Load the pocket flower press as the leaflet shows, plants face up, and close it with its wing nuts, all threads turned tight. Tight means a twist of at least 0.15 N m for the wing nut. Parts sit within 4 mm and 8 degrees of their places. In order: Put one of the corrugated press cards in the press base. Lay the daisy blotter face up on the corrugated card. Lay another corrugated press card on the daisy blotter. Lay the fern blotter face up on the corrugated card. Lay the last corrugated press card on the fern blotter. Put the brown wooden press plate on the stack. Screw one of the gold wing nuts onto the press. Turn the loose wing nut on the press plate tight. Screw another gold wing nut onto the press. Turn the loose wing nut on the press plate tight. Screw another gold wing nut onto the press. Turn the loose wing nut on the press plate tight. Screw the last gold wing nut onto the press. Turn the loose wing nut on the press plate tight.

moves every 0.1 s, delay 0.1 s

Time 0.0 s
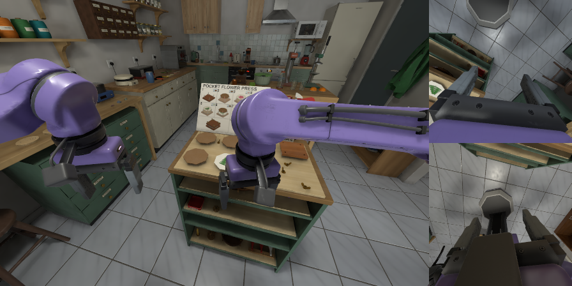C535 R518580304500600500599500514094e598529278 L443572304500600500401500486094e388530242

hold
R500498500 L500498500
R500494500e500494500 L500494500e500494500
R500488500e500488500 L500488500e500488500
R500481500e500480500 L500481500e500480500
R500474499e500475500 L500474500e500475500
R500468499e499471498 L500468500e501471499
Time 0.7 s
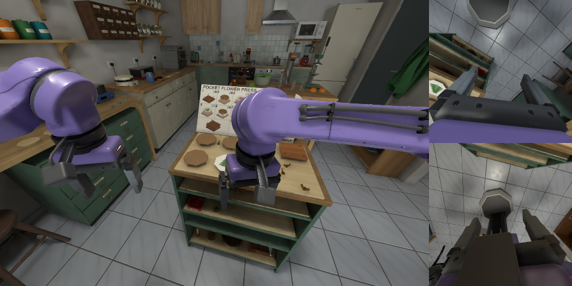C535 R518580304500600500599500514094e598529278 L443571304500600500401500486094e388530242

R500467500e499470498 L500466500e502470499
R500469500e499471499 L500469499e501471499
R500471500e500472500 L500471499e500472500
R500472500e500472500 L500472500e500472500
R500473500e500473500 L500473500e500473501
